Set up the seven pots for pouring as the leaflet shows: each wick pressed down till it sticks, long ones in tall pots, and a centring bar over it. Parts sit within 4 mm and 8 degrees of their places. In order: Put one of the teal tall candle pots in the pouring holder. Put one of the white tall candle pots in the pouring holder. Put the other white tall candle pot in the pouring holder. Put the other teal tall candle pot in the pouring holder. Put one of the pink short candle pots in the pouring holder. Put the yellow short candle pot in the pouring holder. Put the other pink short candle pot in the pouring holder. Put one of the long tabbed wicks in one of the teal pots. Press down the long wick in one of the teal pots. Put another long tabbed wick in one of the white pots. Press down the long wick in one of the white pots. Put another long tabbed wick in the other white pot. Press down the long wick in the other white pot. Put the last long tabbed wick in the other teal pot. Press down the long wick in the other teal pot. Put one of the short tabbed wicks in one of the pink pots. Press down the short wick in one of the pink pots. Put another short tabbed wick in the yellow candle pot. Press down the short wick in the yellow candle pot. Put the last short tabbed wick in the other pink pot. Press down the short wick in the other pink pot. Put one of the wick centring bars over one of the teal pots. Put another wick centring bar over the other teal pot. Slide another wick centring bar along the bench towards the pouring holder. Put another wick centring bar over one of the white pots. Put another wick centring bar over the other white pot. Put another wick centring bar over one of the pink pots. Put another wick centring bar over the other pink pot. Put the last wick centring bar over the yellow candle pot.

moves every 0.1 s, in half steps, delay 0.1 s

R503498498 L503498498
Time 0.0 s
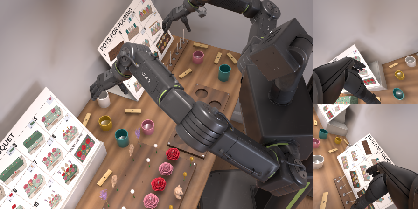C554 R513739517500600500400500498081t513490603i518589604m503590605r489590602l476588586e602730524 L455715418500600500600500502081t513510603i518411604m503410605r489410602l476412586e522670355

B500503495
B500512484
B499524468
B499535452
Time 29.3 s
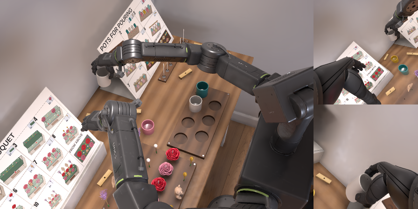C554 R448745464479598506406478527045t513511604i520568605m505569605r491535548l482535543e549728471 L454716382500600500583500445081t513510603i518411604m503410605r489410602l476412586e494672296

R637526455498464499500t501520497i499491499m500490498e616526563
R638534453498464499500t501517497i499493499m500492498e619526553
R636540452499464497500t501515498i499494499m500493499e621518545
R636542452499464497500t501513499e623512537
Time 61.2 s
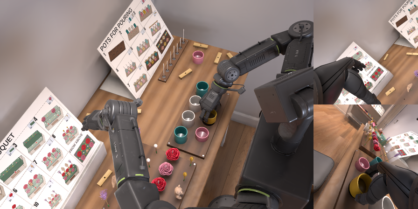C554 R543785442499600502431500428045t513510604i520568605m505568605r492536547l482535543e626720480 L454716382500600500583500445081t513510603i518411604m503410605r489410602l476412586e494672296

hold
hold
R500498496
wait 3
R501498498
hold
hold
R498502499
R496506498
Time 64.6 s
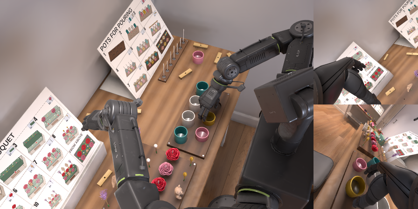C554 R543776446499600502428501430067t513499604i520579605m505579605r492534553l482532548e628718479 L454716382500600500583500445081t513510603i518411604m503410605r489410602l476412586e494672296

R512442600498524499500
R514474619498528499500l500500501
R514502628498530499500r500500501l500500501
R510514632500530500500r500500501
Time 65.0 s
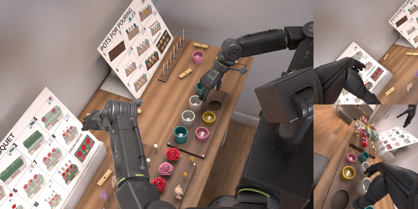C554 R545771466499600500418500442067t513499604i520579605m505579605r492534555l482533549e635717475 L454715382500600500583500445081t513510603i518411604m503410605r489410602l476412586e494672296

R503518633500530500500
R498520633503532499500
R494518633503532499500
R489518633503532499500
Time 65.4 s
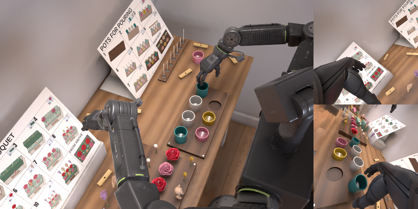C554 R545774485500600500410500456067t513499604i520579605m505579605r492534555l482533550e634717476 L454715382500600500583500445081t513510603i518411604m503410605r489410602l476412586e494672296

R485516633502530501500
R480516633500532500500
R480516633501532498500
R479518631503532499500
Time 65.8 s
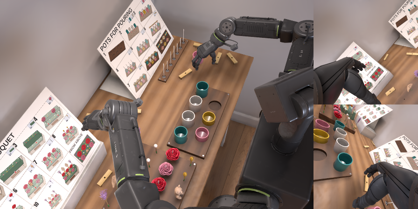C554 R542777508500600499404500472067t513499604i520579605m505579605r492534555l482533550e626719480 L454715382500600500583500445081t513510603i518411604m503410605r489410602l476412586e494672296

R480520624503530499500
R481524614502526501500
R487530580502520501500
R492534547
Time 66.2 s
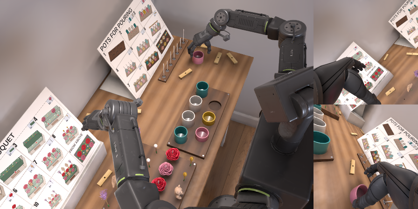C554 R538781527500600499401500487067t513499604i520579605m505579605r492534555l482533550e615722484 L454716382500600500583500445081t513510603i518411604m503410605r489410602l476412586e494672296

R497526519
hold
hold
hold
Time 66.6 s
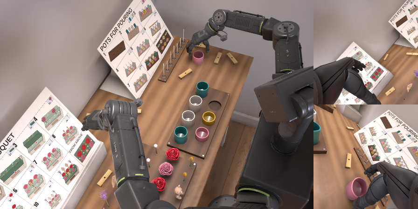C554 R538784530500600500401500489067t513499604i520579605m505579605r492534555l482533550e613723485 L454715382500600500583500445081t513510603i518411604m503410605r489410602l476412586e494672296

hold
R502510496503500499500
R502522496
R502534496
R499536497
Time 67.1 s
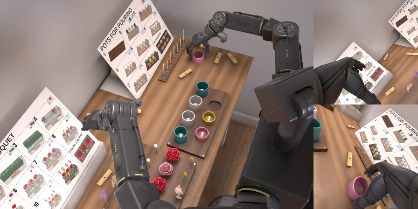C554 R538787530500600501401500489067t513499604i520579605m505579605r492534555l482533550e612724485 L454715382500600500583500445081t513510603i518411604m503410605r489410602l476412586e494672296

R501528498
hold
hold
R502498496
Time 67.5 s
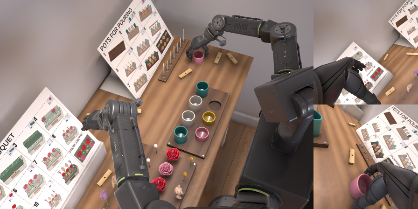C554 R538791530500600501401500489067t513499604i520579605m505579605r492534555l482533550e611725485 L454716382500600500583500445081t513510603i518411604m503410605r489410602l476412586e494672296

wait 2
Rt500506500i500495500m500495500
R501500498t500511500i500489500m500489500
Rt500512500i500489500m500488500
Rt500504500i500499500m500498500
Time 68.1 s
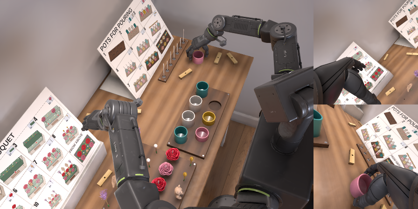C554 R538791530500600501401500489053t513506605i520572606m505572606r492534555l482533550e611725485 L454715382500600500583500445081t513510603i518411604m503410605r489410602l476412586e494672296

Rt501517498i499493499m500493498r500500499l500500499
Rt502531493i498486498m500486496r500500497l501500498
Rt503539487i498480496m499480494
Rt503535489i499482497m499482495l501501498
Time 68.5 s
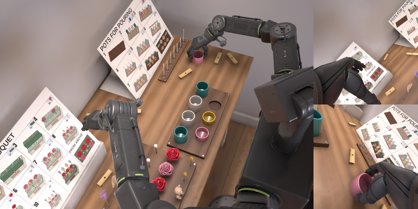C554 R538791530500600501401500489044t513512604i520569605m505569605r492534553l482533548e611725485 L454715382500600500583500445081t513510603i518411604m503410605r489410602l476412586e494672296

Rt502532491i499481497m500481495r500500498l501500498
R500494496t501526494i499485498m500484497r500500498
R500484496t501519496i499489499m500488498r500500498l500500498
R503470490t500514498i499492500m500491499r500500498l500500498
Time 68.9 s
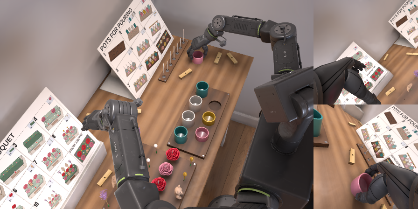C554 R538791530500600501401500489044t513512605i521568605m505569605r492534551l483533546e611725485 L454715382500600500583500445081t513510603i518411604m503410605r489410602l476412586e494672296

R508454466500494500500t500511499i499494500m500493499r500500498
R513442437500488500500t500508499i499495500m500494499r500501498l500500498
R518440406500480500500t500507499i499497499m500496499l500501499
R521446387500476500500t500509499i499496499m500495499
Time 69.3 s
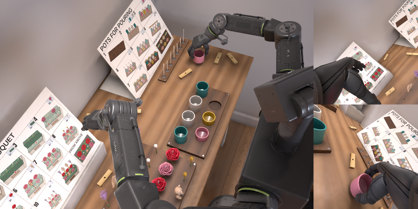C554 R540783522500600501401500484046t512510604i520568606m505568605r492534549l482533544e619721483 L454715382500600500583500445081t513510603i518411604m503410605r489410602l476412586e494672296

R524454376500472500500t501515498i499494499m500493498r499501500l500501500
R523456373500472500500t501521497i499491499m500490498r499501499e564484474
R524458371500472500500t501522496i499490499m500489498l500501499e558488473
R525458369500472500500r500501499e555492471
